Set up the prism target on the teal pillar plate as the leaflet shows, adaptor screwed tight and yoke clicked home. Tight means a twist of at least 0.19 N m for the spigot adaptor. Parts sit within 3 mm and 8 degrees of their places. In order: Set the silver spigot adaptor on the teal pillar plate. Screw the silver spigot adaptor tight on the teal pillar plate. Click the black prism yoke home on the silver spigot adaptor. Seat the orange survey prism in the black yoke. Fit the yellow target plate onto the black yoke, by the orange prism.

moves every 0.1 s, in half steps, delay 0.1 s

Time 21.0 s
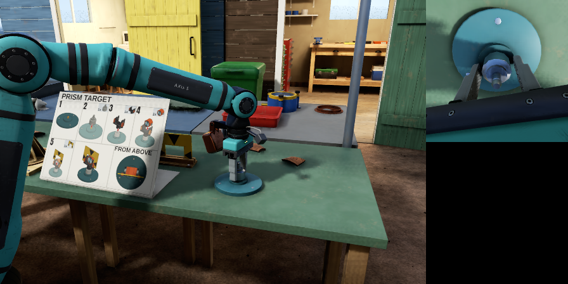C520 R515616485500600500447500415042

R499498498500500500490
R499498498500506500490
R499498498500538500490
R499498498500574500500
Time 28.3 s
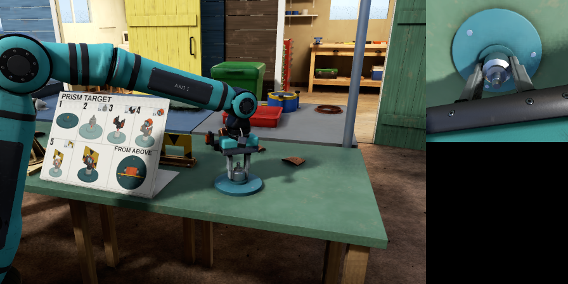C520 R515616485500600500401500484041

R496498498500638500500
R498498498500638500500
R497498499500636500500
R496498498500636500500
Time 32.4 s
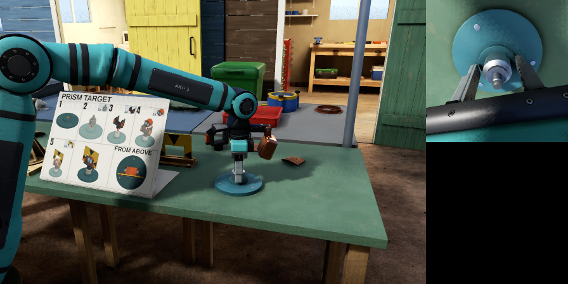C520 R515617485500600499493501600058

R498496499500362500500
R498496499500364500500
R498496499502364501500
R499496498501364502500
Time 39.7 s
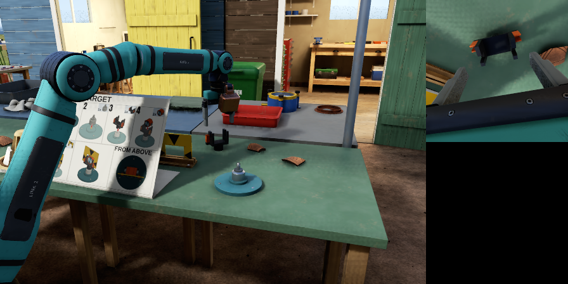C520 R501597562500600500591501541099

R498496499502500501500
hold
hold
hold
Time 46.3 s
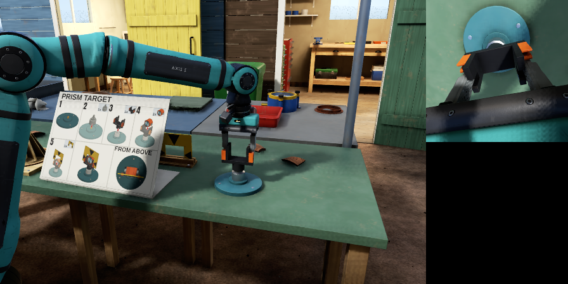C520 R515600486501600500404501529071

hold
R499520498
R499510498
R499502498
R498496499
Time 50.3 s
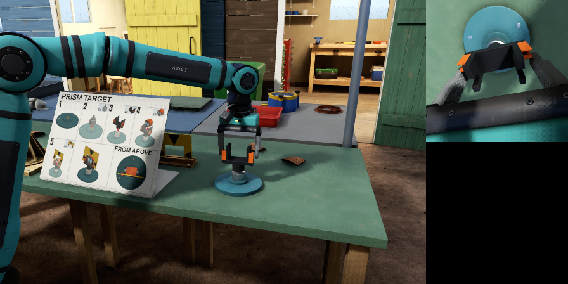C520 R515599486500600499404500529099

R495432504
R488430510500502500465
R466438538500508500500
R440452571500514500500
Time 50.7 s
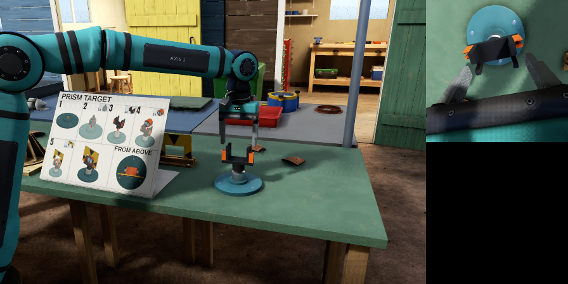C520 R514589487500600499405500530076

R417470600500520500500
R404482614500522500500
R400494620500524500500
R399498621502524499500
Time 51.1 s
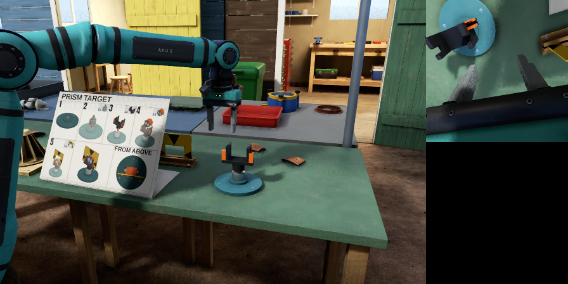C520 R501584505500600499409501541064

R398504621502524499500
R396506621503524501500
R393508620501524502500
R390508616501524502500
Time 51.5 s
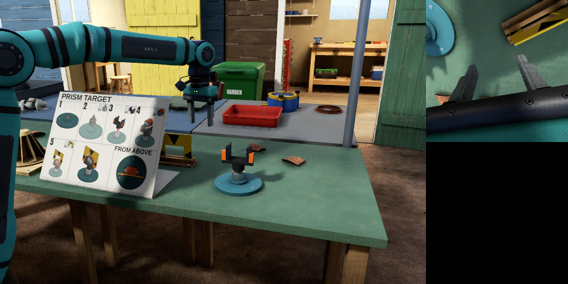C520 R483585526501600499416501554064

R385508609501524502500
R380508603503526500500
R372508596503526500500
R367508590502526499500
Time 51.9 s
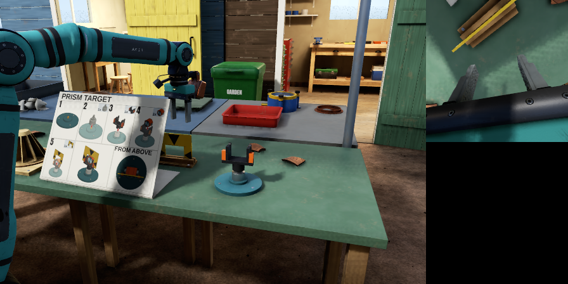C520 R464587545500600499425501566064

R364506583500526500500
R361508575501524501500
R356508565501524501500
R351508558502524501500
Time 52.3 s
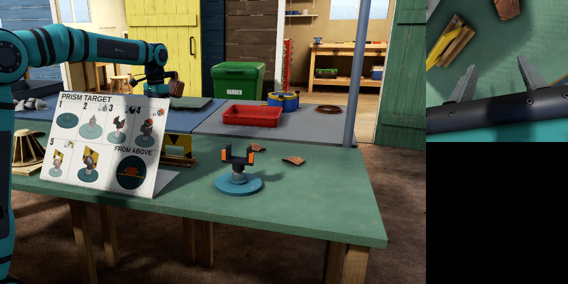C520 R440589560500600499435501576064

R346508550502526501500
R345508543502526501500
R344508535502524501500
R344508529502524501500
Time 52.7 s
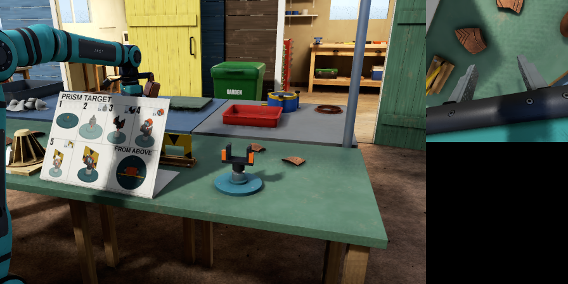C520 R414591569500600500448501585064

R342510524502524501500
R343512522500524500500
R344516523499524502500
R344520525501522503500
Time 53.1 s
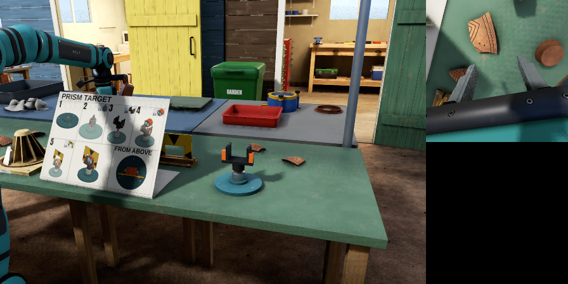C520 R387593573501600500461501592064

R355528523501522503500
R372534519501520503500
R407536514499514502500
R444534506499508502500
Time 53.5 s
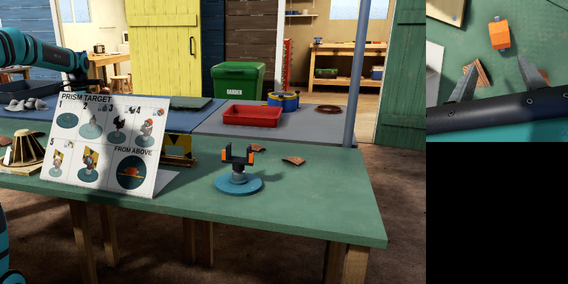C520 R362598577500600500473500596064

R475522501
hold
hold
hold
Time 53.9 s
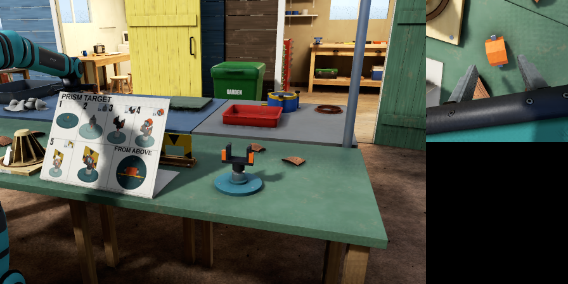C520 R357602578500600500475500597064

hold
hold
R502498499
hold
R502498499
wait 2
R500520498
R500542498
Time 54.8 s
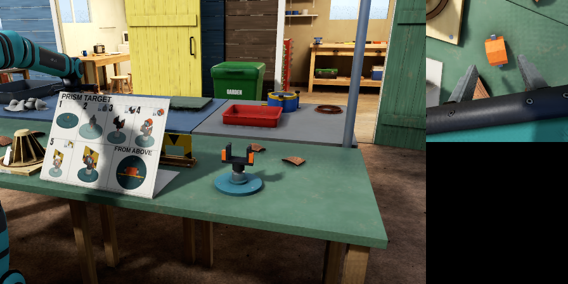C520 R358602578500600500475500597064

R500564498
R500568498
R500558498
R500540498
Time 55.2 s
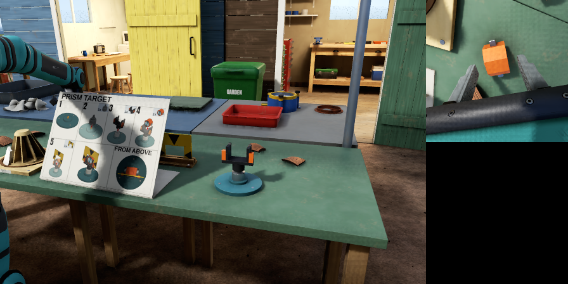C520 R358613578500600499475500597064

R500520498
hold
hold
R500498498502502499466
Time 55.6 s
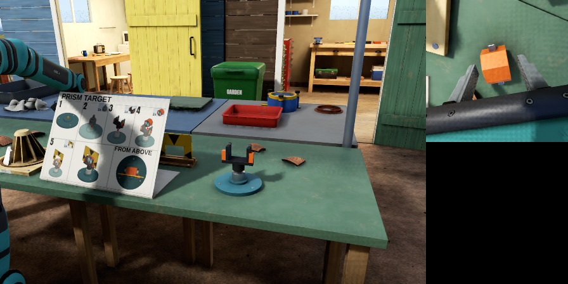C520 R358617578500600500475500597064

hold
R500498498500500500500
hold
hold
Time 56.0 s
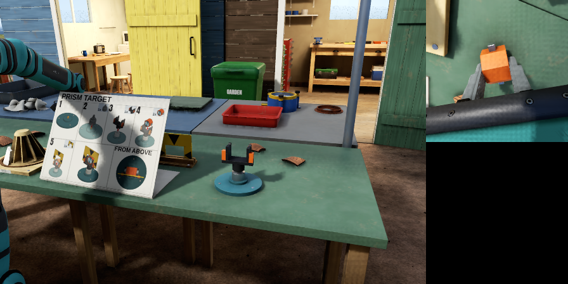C520 R358617578500600500475500597036

R500498498
R500498498500500500493
R500498498500500500504
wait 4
R500476498
R503448497
R514406493502502500500
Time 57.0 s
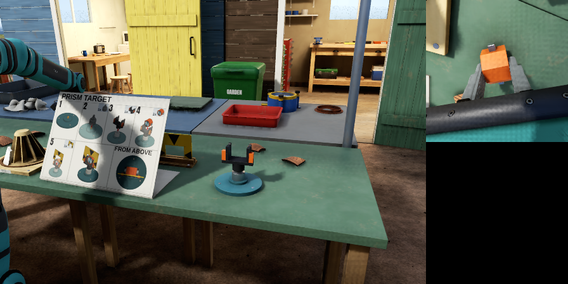C520 R358615578500600500475500597036

R528376488
R555366479500504500500
R578372470500506500500
R604392461500510500500
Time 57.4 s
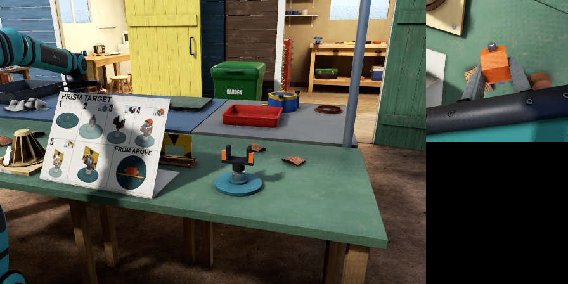C520 R364595576500600500477500597036

R621414456500512500500
R635436451500512498500
R642456448498512498500
R645472446498512498500
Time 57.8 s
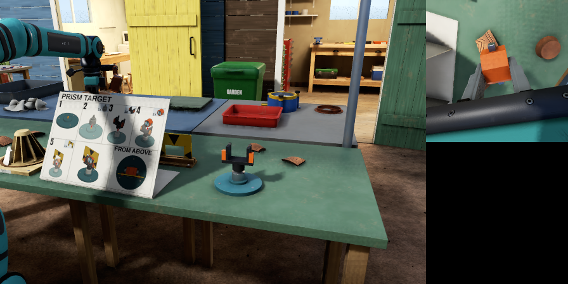C520 R384581569499600501484499599036

R646482444498514498500
R647490444500514498500
R648492441500514498500
R646494437500512498500
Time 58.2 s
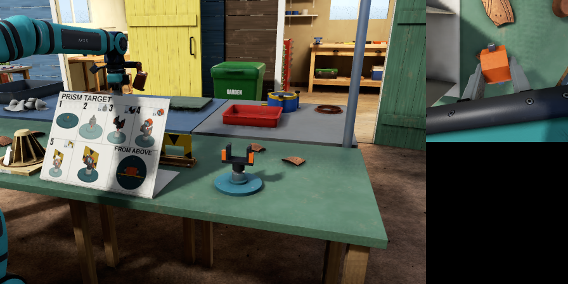C520 R410578559500600500492500600036

R643494432500514498500
R640494428500514498500
R639494423500514500500
R637494420500512500500
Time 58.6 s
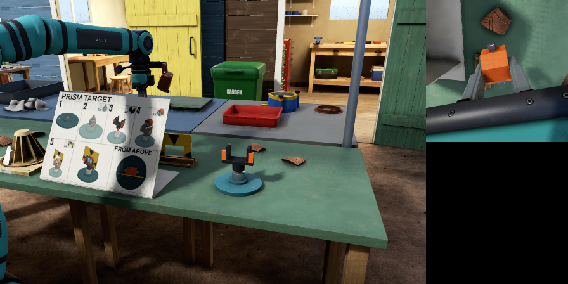C520 R435577548500600501500499600036

R635494417498514498500
R634494413498514498500
R630492408498514498500
R628492405500512498500
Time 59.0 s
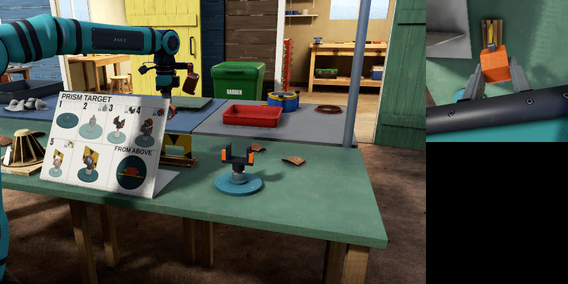C520 R459577533499600500508500600036

R624494401500512498500
R622496398500514498500
R620496396500514498500
R618496396500514498500
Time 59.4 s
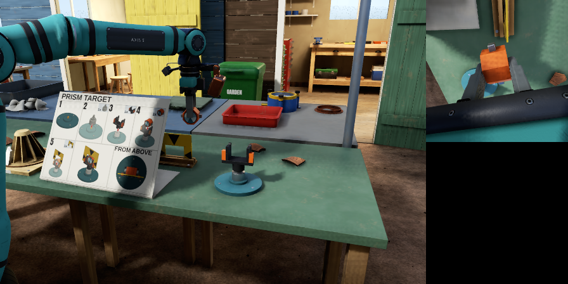C520 R480576517500600501516499599036

R616498395498512498500
R611502401498512498500
R603506409498512498500
R587510421500510498500
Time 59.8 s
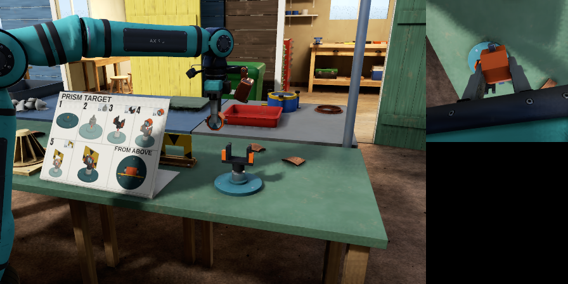C520 R500576499500600500523500597036

R572516435500508498500
R556524448499506498500
R545534459
R528540475500504500500
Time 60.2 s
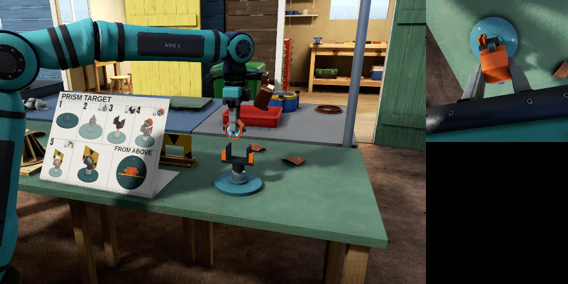C520 R513579488500600500528500596036

R511540486500502500500
R501526496
hold
hold
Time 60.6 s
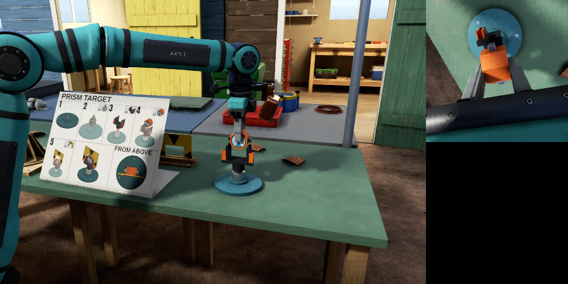C520 R516586486500600500529500596036

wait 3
R496496499
hold
hold
R496496499
hold
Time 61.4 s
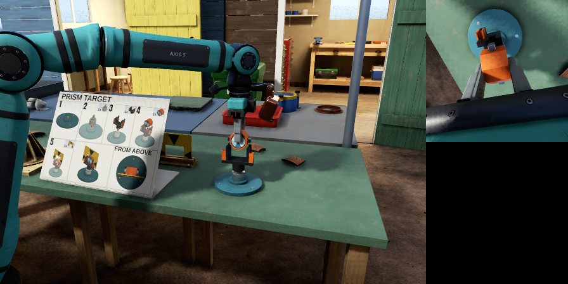C520 R515586486500600500529500596036

hold
hold
R498504499
R498514499
R498520499
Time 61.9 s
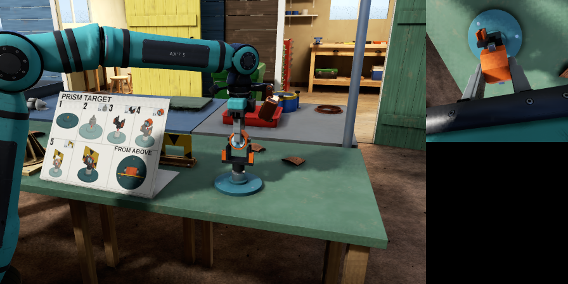C520 R515586486500600500529500596036

R498522499
R498524499
R497526497
R498524499
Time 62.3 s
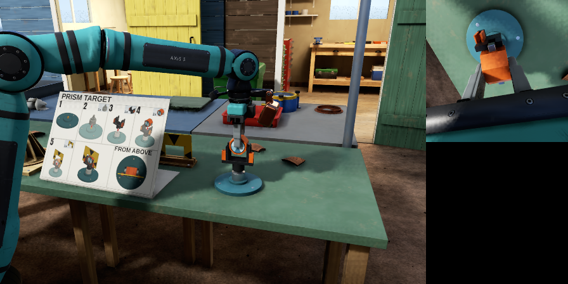C520 R515591486500600500529500596036

R498518499
R498508499
R498502499
hold
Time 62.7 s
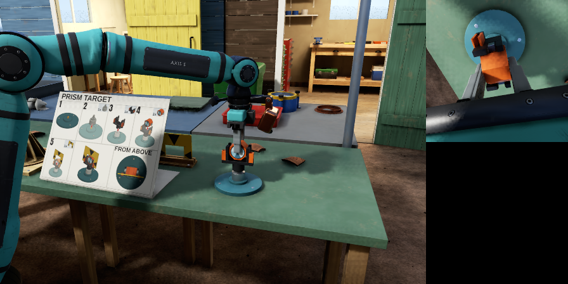C520 R515594486500600500529500596036

hold
R498502499500500500528
hold
hold
hold
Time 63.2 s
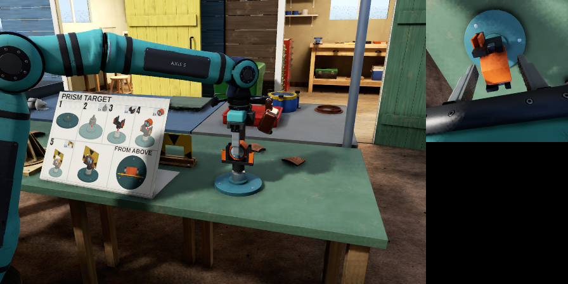C520 R515595486500600500529500596064

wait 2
R499476498
R498450499
R489418505
R476398518500500500476
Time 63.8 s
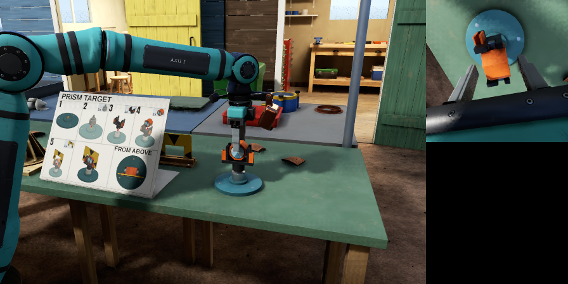C520 R515590486500600500529500596064

R450404540
R423424563
R400456583
R388480592
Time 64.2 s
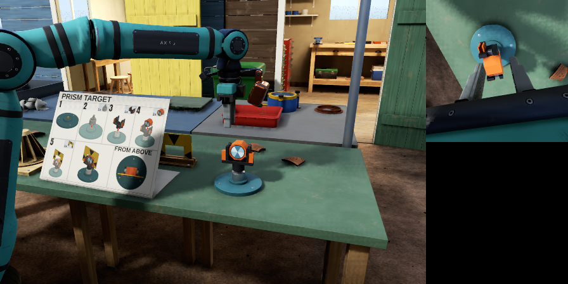C520 R506575494500600500529500596040

R385500595
R383512598
R385520597
R385526595
